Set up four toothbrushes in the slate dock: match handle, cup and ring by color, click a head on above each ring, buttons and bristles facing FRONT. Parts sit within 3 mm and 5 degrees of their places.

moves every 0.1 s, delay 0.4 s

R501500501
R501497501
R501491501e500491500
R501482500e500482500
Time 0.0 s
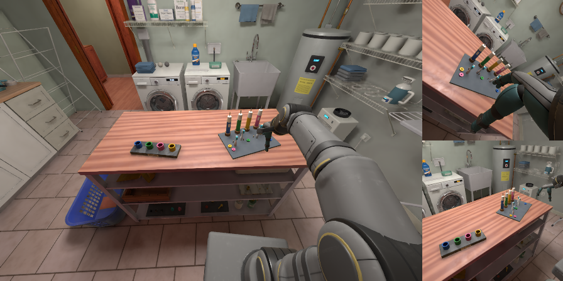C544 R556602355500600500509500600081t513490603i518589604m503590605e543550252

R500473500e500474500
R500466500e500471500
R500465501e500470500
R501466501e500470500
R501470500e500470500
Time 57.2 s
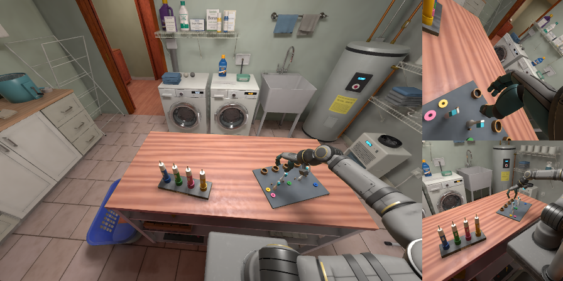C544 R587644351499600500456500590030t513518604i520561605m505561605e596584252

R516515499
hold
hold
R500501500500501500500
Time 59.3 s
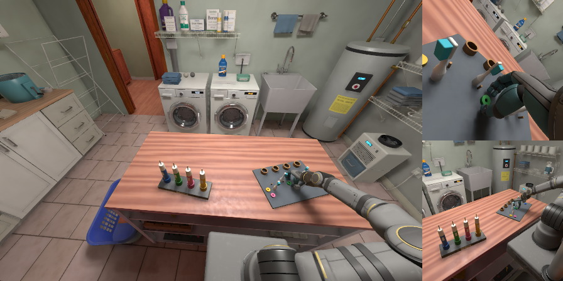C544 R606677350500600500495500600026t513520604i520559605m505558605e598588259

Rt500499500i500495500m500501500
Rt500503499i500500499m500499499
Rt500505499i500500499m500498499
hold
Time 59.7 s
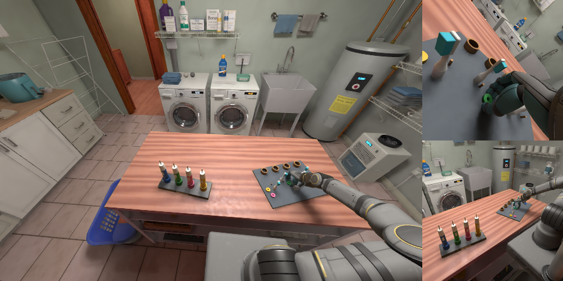C544 R606678350500600500495500600018t513523605i520554605m505553605e599588260

R500501501501500500500
Ri499498500
hold
hold
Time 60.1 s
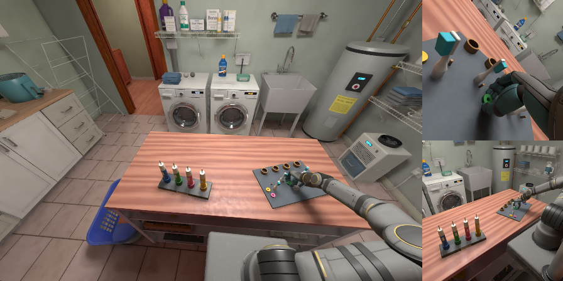C544 R606678350500600500495500600017t513523605i520553605m505552605e599588260

R500487500
R499471500e496490489
R497451501
R494437502
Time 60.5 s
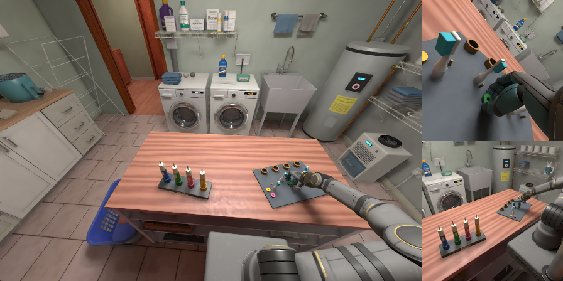C544 R606678350500600500495500600017t513523605i520553605m505552605e599589260

R486430505500499500500
R477428508
R464435511500498500500
R452445514500497500500
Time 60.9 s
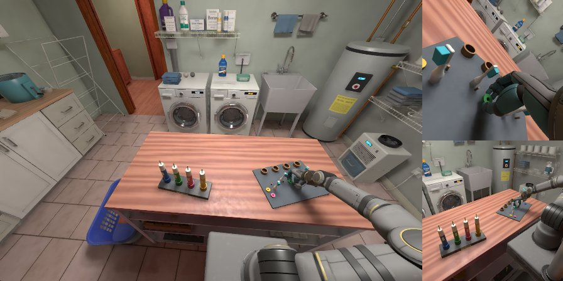C544 R606672350500600501495499600017t513524605i520553605m505552605e597586257

R440459517500496500500e476473509
R431471519499496500500
R424481519499496501500
R421487517500496501500
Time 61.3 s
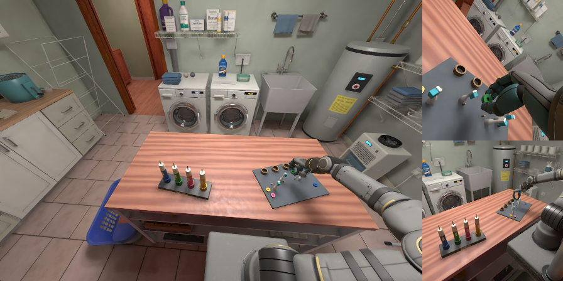C544 R600650352500600501494499600017t513524605i520553605m505552605e591576254

R420490515500496501500
R419491513500496500500
R419490511500496500500
R419488509500496500500
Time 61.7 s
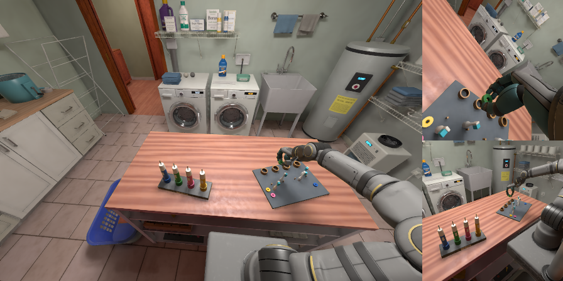C544 R581639357501600500490500599017t513524605i520553605m505552605e583568257

R420487507e461485515
R420486505500497500500
R420485503500497501500
R419485501500497501500
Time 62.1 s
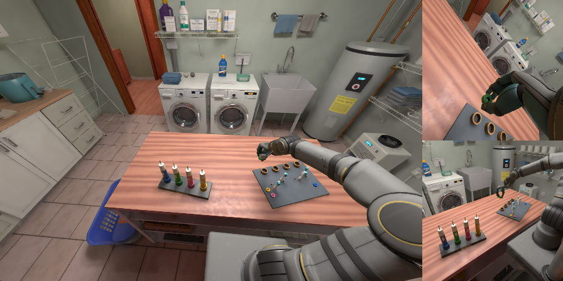C544 R557636362500600500486500599017t513524605i520553605m505552605e572560264

R419485498500497501500
R419485496500497500500
R419486494501497500500
R420487491501497500500
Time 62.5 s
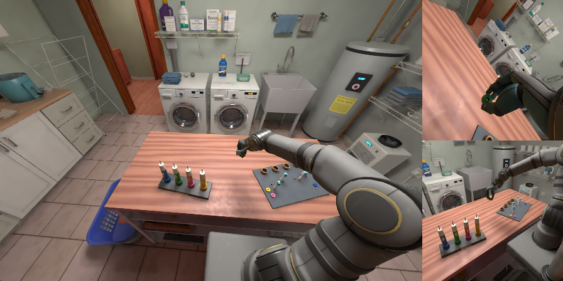C544 R532632364501600500483500598017t513524605i520553605m505552605e560556269

R420490488501497501500e481505521
R420492485500497501500
R420495482500497501500
R421498479500497500500
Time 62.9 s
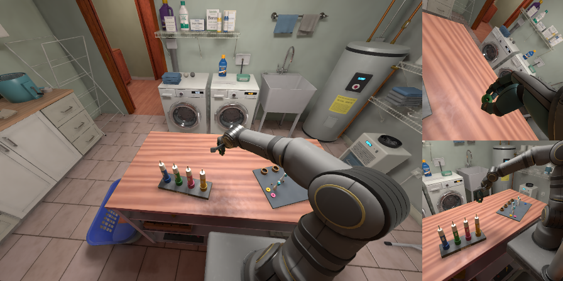C544 R507628363500600500480500598017t513524605i520553605m505552605e549554272

R424502477
R429505476501498500500
R443509479
R458512483500498501500
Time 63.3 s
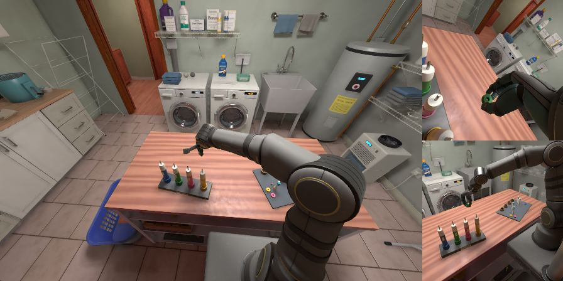C544 R483625359500600500477500597017t513524605i520553605m505552605e543556279

R475510490
R488506495500499501500
hold
hold
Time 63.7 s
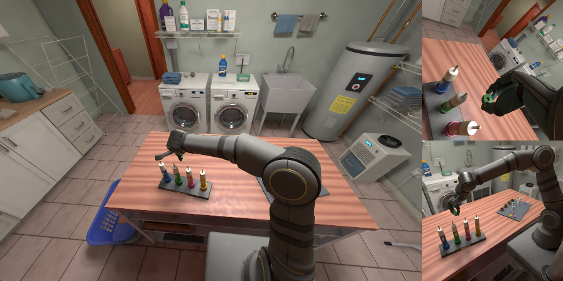C543 R464623355500600500475500597017t513524605i520553605m505552605e537556289

hold
hold
R501500500
R501502500499500499500
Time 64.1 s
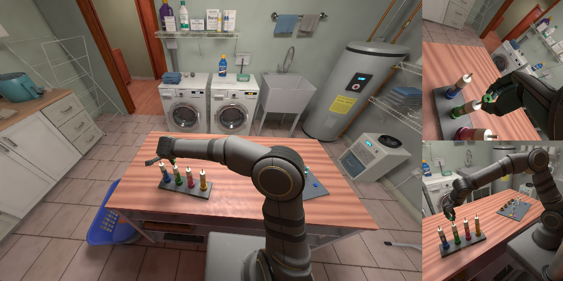C543 R457626352500600500474500597017t513524605i520553605m505552605e534558291

R501503500
R501506500
R501513500500500500500e500504506
R502520500
R501523500
R501521500
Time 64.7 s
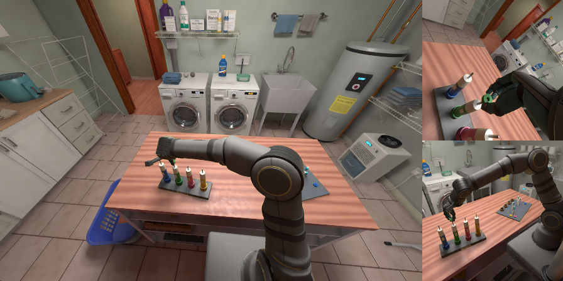C543 R457626352500600500474500597017t513524605i520553605m505552605e534558292

R501514500
hold
hold
hold
